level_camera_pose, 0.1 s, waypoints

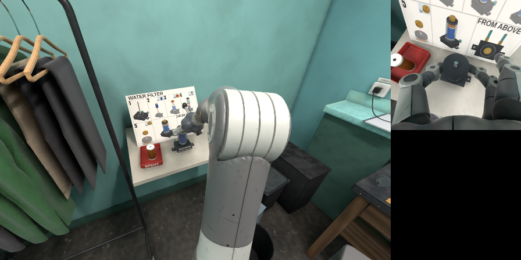R -68 480 722, -44 70 56, 78 0 62, 50, tips 0 -38 176, 30 95 176, 0 35 177, -30 97 176. Base. Head -41 33. Camera 601, 0 55 83, 100 0 0
R483620431456570556578500562050t500500500i500500500m500500500r500500500 B500500500 E500500

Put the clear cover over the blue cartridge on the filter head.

R483621430463571561586500552036t500509498m500486497 E501500
